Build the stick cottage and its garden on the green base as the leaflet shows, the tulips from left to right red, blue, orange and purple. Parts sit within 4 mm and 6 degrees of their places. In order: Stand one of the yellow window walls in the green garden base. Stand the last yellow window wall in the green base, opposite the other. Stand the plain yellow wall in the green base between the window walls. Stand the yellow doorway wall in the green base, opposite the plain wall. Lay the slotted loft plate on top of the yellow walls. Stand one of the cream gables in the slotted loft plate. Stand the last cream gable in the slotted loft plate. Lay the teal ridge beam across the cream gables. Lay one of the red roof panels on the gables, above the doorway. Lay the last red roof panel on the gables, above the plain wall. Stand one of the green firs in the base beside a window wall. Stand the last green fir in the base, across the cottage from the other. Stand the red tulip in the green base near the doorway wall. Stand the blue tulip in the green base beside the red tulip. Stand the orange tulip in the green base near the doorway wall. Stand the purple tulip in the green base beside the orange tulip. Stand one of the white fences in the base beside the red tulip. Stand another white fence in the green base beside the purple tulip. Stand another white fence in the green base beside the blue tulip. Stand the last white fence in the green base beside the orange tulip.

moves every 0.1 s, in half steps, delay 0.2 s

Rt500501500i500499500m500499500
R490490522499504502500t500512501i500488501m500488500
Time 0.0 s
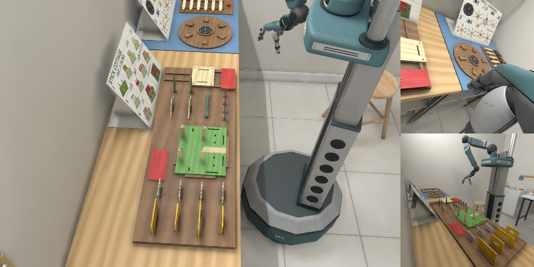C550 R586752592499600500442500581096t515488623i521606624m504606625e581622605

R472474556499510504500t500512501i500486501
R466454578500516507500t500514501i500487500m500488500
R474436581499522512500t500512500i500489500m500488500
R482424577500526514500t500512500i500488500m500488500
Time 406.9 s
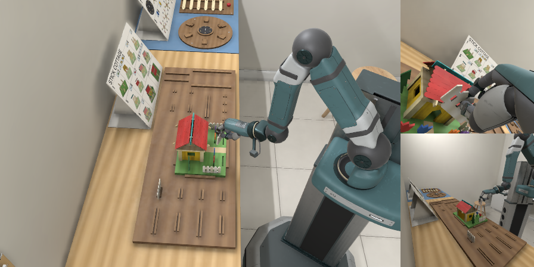C550 R532769471467591524425459552000t518555615i520568626m505530585e579645442

B488500528
R500498500 B481499543
B475499556
R500500500 B470498565
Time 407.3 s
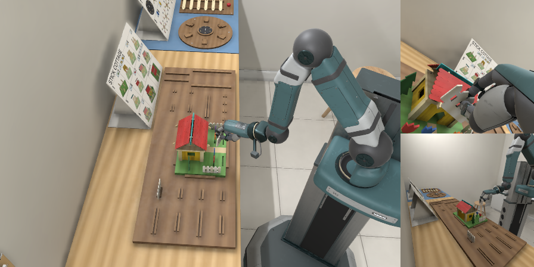C550 R531769468466591522422459548000t518555615i520568626m505530585e580645442

B467498572
B466498576
R500500500 B466497576
B467498574
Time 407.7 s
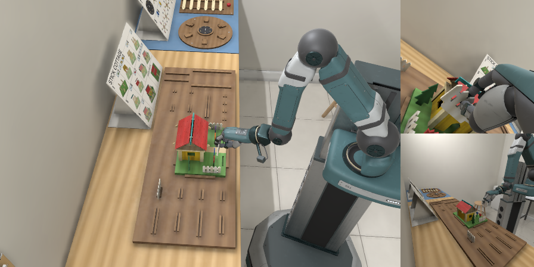C550 R530769458462591515415459532000t518555615i520568626m505530585e583645442

B469498566
B473498558
B479499548
B485499532
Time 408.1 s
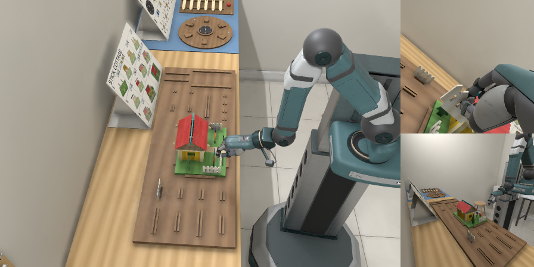C550 R531769447460591507410459514000t518555615i520568626m505530585e586645442

B492499517
R500500500
hold
R500500500
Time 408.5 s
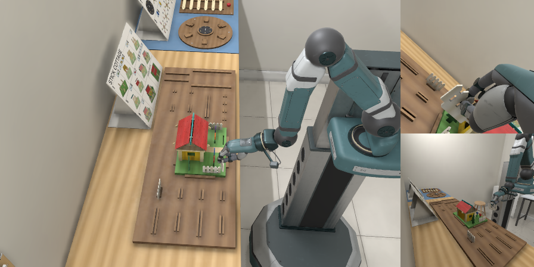C550 R532769443459591504409459506000t518555615i520568626m505530585e588645442

hold
hold
hold
hold
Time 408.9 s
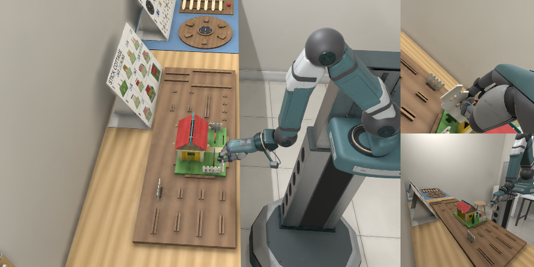C550 R532769443459591504409459506000t518555615i520568626m505530585e588645443

R499502504500500500500 B500500500
R499516523503504499500
R499538555507510500500
R505560585510516500500
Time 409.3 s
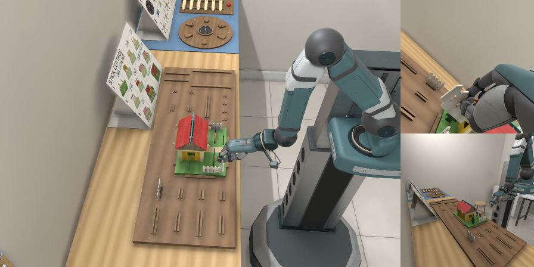C550 R532769444459591504409459506000t518555615i520568626m505530585e588645443

R512572600512518501500
R521572594513518499500
R521554572508514498500
R514528541506508499500
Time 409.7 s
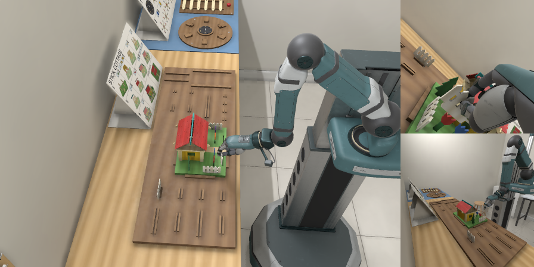C550 R533782461460591515410459514000t518555615i520568626m505530585e579655452

R506510516
hold
hold
hold
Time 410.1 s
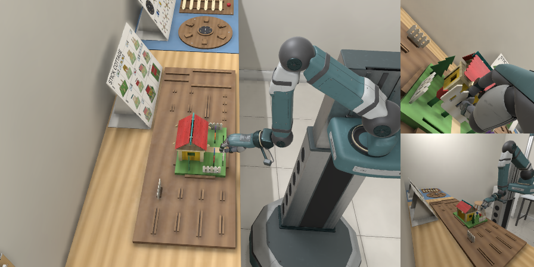C550 R535788468462590519410459516000t518555615i520568626m505530585e576663459

R502524501
R500544500
R500536500
hold
hold
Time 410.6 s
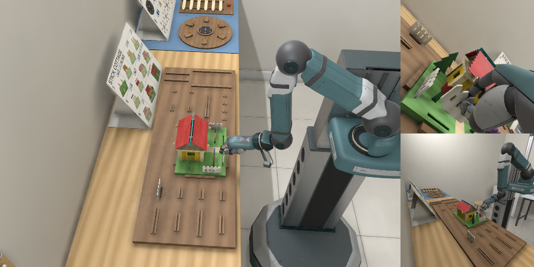C550 R536792469462590520410459516000t518555615i520568626m505530585e574668460

hold
hold
hold
hold
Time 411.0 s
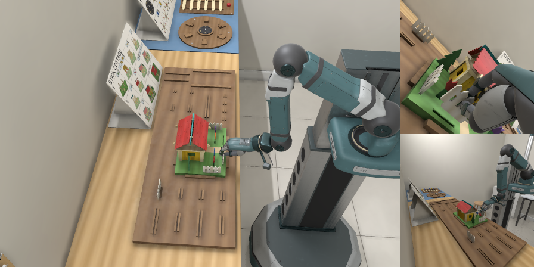C550 R536794469462590520410459516000t518555615i520568626m505530585e573670460

R501500498
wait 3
R498506499
R498510499
R501514498
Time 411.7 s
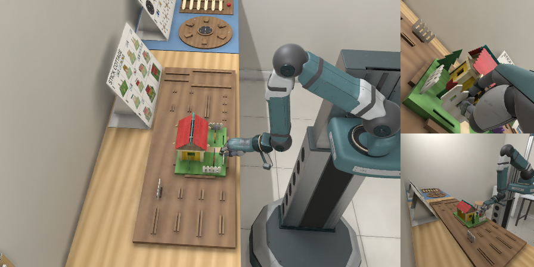C550 R536794469462590520410459516000t518555615i520568626m505530585e573670460

R501512498502500501500
R500508500
hold
hold
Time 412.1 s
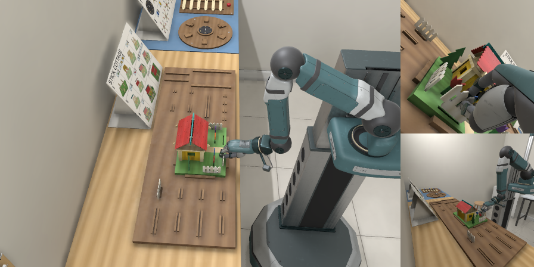C550 R536796468462590520410458516000t518555615i520568626m505530585e571672460

hold
R500500500
R500504500502498501500
R500506500
R500506500
R500506500500500500500
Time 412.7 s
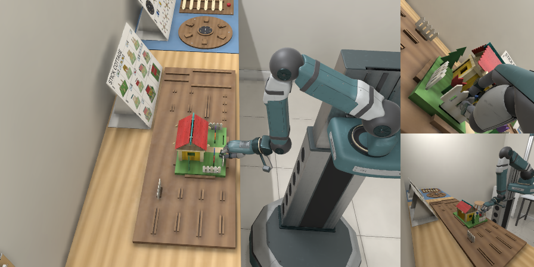C550 R536797468461590520411458515000t518555615i520568626m505530585e571674461

R500506500
R500504500
hold
hold
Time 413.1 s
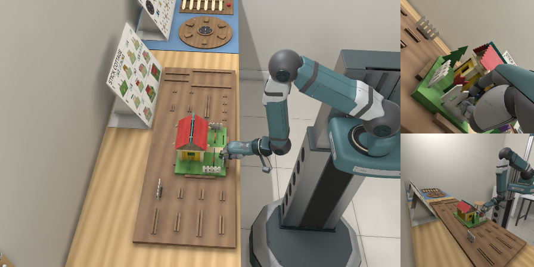C550 R535798468461590521411458515000t518555615i520568626m505530585e570675461

R500504500
R500506500
R500506500
R500506500
hold
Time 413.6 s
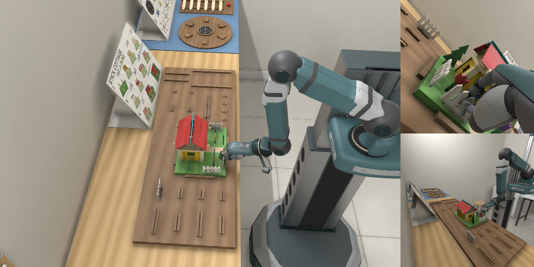C550 R536799468461590521411458515000t518555615i520568626m505530585e570676461

hold
hold
Rt500493502i500503500m500499496
Rt501493503i499503500
Rt501492503
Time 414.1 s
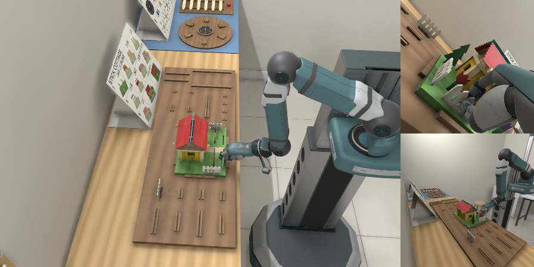C550 R536800468461590521411458515000t518555615i520568626m505530585e570677461

Rt499491503i500503499m500499496
Rt497491503i501503500
Rt497490503i501504500m500500497
Rt497492502i501503500
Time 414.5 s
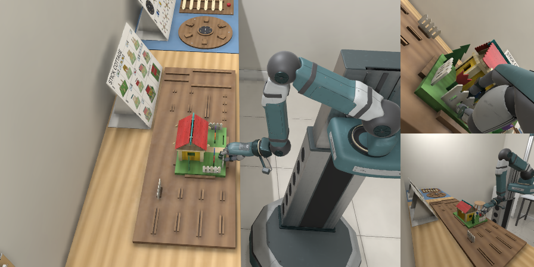C550 R536800468461590521411458515000t520546618i520571625m505529581e570677461

Rt498494502
Rt499495502m500501498
Rt499496502
Rt499496502
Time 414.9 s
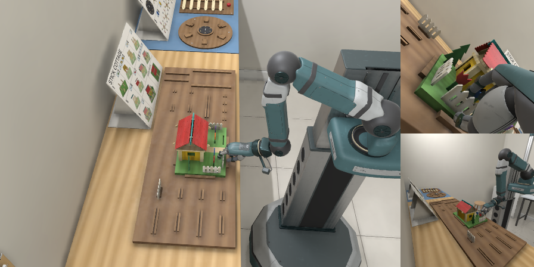C550 R536800468461590521411458515001t517536621i521575625m505529578e570677461

Rt499496501m500501498
R500496500t499497501
R500478500
R500454500m500501498
R502432501492506502500
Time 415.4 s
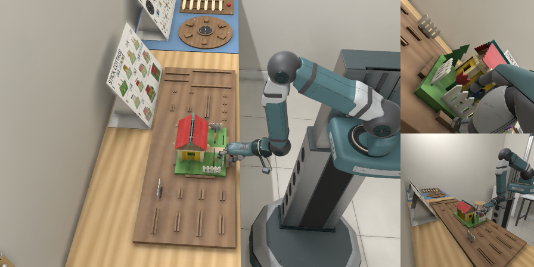C550 R536799468461590521411458515009t515529624i521575625m505531575e570677461

R502426501484510502500
R502450501m500501498
hold
Rm500501499
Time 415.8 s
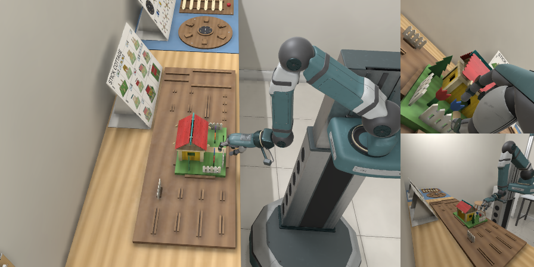C550 R536786468461591516412458521010t515529624i521575625m505531573e576664459

Rm500501499
R500500500 B501500500
Rm500501499 B509500500
Rm500501499 B524500500
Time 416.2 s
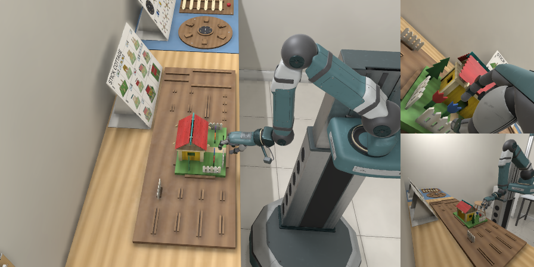C550 R536785469461591516412458522010t515529624i521575625m505533571e577661459

R498500496500500500500m500501499 B540500500
Rm500501498 B550500501
B554500501
Rm500501499 B552500501
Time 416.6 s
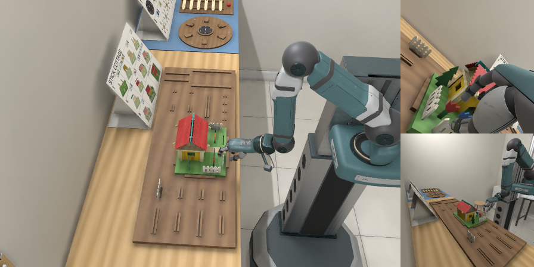C550 R535785457461591516412458522011t515529624i521575625m505534570e577661450

R502500501m500501499 B544500500
Rm500501499 B529500500
Rm500501499 B513500500
Rm500501499
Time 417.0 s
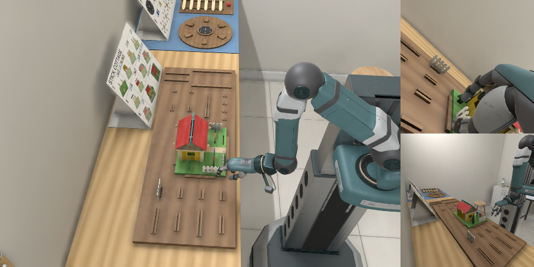C550 R533785437461591516412458522012t515529624i521575625m505535568e575661429

Rm500501499
Rm500501499
Rm500501499
Rm500501499
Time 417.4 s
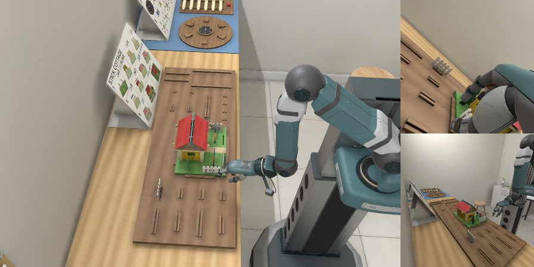C550 R533785436461591516412458522012t515529624i521575625m505537567e575661426

Rm500501499
Rm500502499
hold
Rm500501499
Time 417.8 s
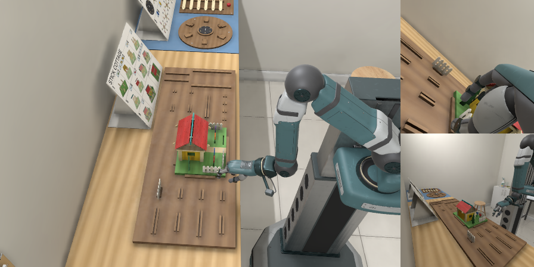C550 R533785436461591516412458522013t515529624i521575625m505538566e575661426

Rm500501499
R496502499
R480506501
R454512503498498499500
R423518506497498501500
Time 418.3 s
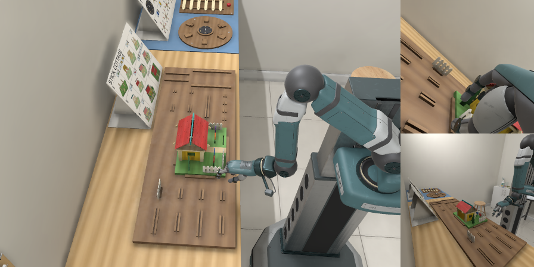C550 R533785436461591516412458522014t515529624i521575625m505540564e575661426

R399522506497498501500
R380524503497496501500
R367518499494496501500
R364512497494496501500
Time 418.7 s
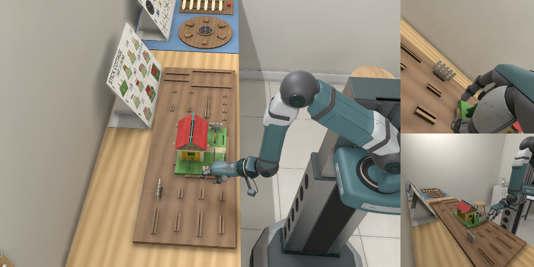C550 R516790437461591513411459521014t515529624i521575625m505540564e572665425

R369504493494496501500
R383498491497496501500
R401492489497496501500
R426492488
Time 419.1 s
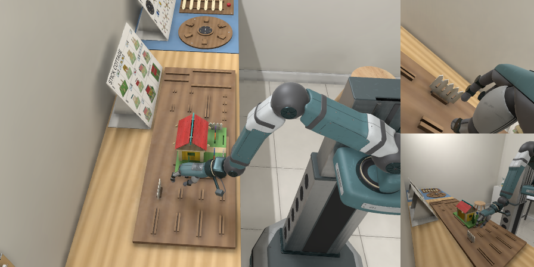C550 R488792436460591509411459520014t515529624i521575625m505540564e568673422

R455492491499498502500
R479496495499500502500
hold
hold
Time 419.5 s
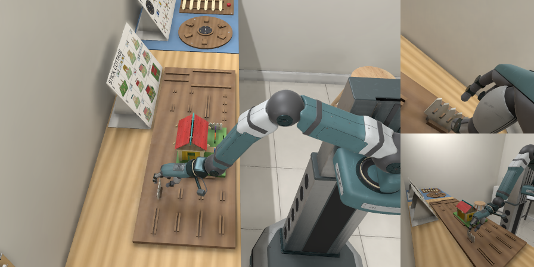C550 R475791434460591507410460519014t515529624i521575625m505540564e565678420

R501520498
R501542498
R501550498
R500544500
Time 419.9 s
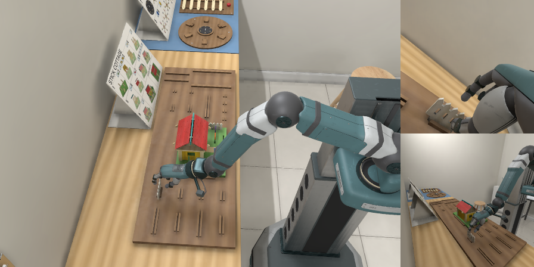C550 R474792434460591507411459519014t515529624i521575625m505540564e565679420

R500526500
hold
hold
hold
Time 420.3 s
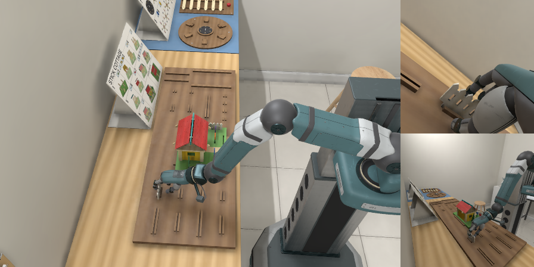C550 R474801434460591507411459519014t515529624i521575625m505540564e563687421

Rt500507500i500497501
Rt501513497
Rt501513496i500496500
Rt502512496i500494500
Rt502512495i500495499
Rt502512495
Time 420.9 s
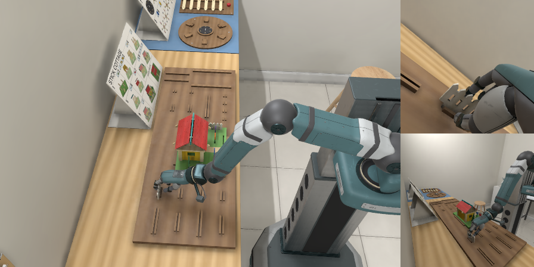C550 R474801434460591507411459519001t516540622i521572626m505540564e563687421

Rt502511494
Rt503511493
Rt503511493i500499500
Rt503510493
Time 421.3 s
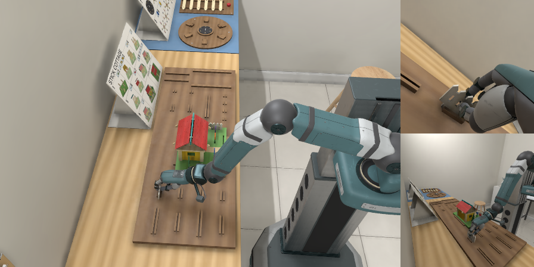C550 R474801434460591507411459519000t518553616i521568625m505540564e563687421

Rt502508495i500496500
hold
R500498500
R500484500i500493499
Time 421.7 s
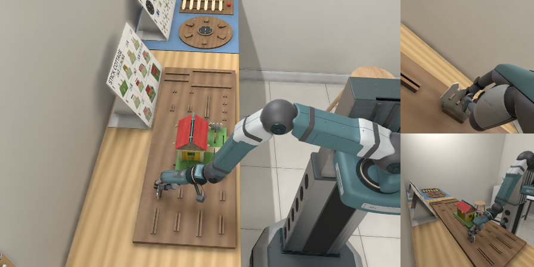C550 R475801434460591507411459519000t520560612i521571626m505540564e563687421

R506472499
R535466495
R572472491
R594476489500502500500
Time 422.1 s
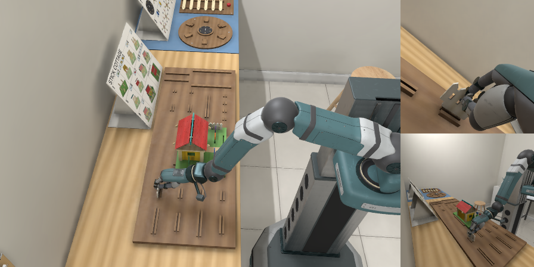C550 R475798434460591507411459519000t520560612i522571626m505540564e563684421

R603480488
R606482487
R606482487500502500500
R606482487
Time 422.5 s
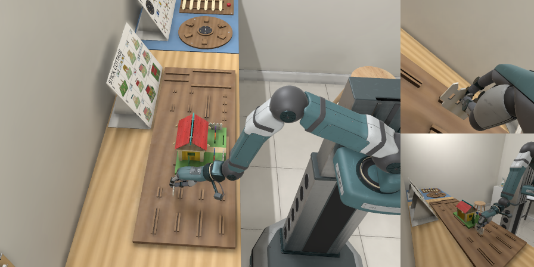C550 R492793432459591507411459520000t520560612i522571626m505540564e567673420

R606482487498502499500
R606482487
R607482488500502500500
R607482488500502500500
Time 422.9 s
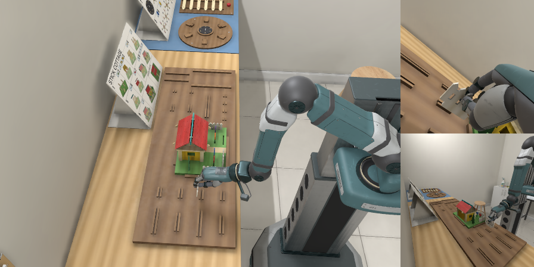C550 R514788429459591507411458521000t520560612i522571626m505540564e571665421

R599484490
R562490494499502497500
R524498497
hold
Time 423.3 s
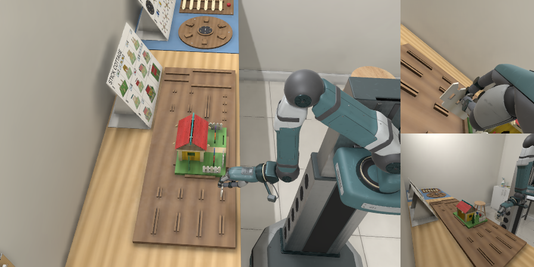C550 R535784426459591508412458522000t520560612i522571626m505540564e574661421

R500500500500500500500
hold
hold
B500500501
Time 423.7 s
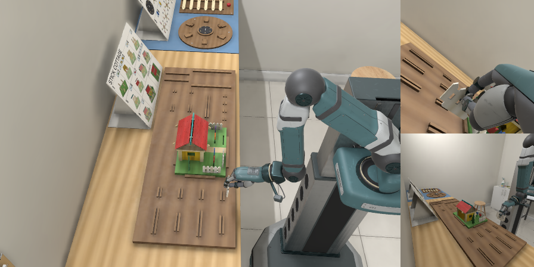C550 R538784426460591508412459523000t520560612i522571626m505540564e574660422

B500500511
B500500527
R501500498 B500500539
B500500538
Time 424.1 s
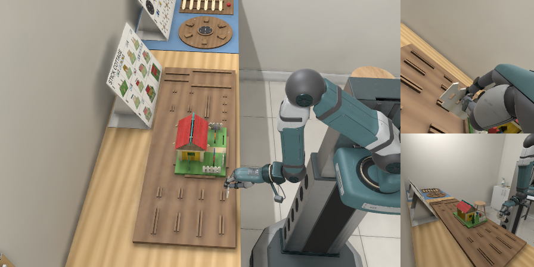C550 R538784424460591507411459521000t520560612i522571626m505540564e574660421

B500500525
B497500508
B488500498
B476500495
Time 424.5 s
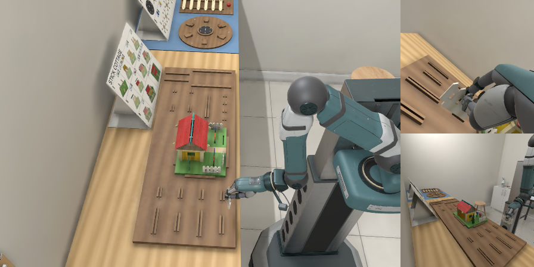C550 R538784414459591504410459513000t520560612i522571626m505540564e575660414

R499500504 B463500494
B453500493
B445501492
B438501490
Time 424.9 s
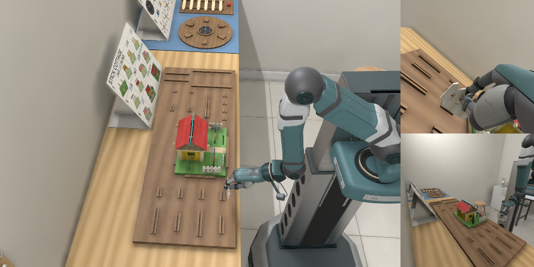C550 R538784427459591505410459514000t520560612i522571626m505540564e574660423

B433501491
B432501492
B433501491
B436501492
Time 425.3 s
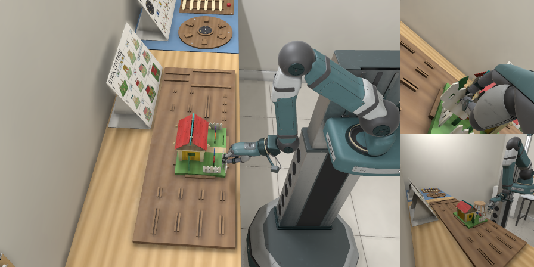C550 R538784456459591505410459517000t520560612i522571626m505540564e574660450

B441500493
B449500494
B459500494
B470500495
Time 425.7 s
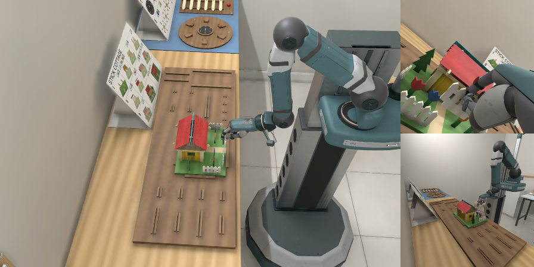C550 R538784484460591506411459519000t520560612i522571626m505540564e574660479

B482500497
hold
hold
hold
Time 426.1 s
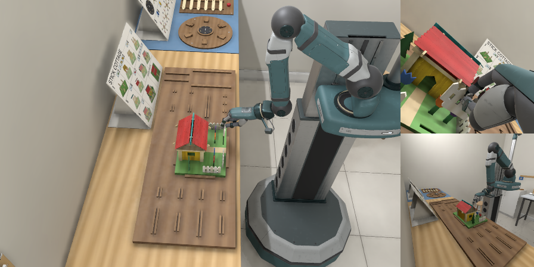C550 R538784497460591507411459520000t520560612i522571626m505540564e574660493

hold
hold
hold
hold
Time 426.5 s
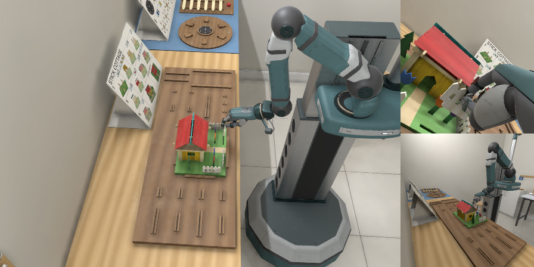C550 R538784497460591507411459520000t520560612i522571626m505540564e574660493

hold
hold
R500510500
R498534499498500496500
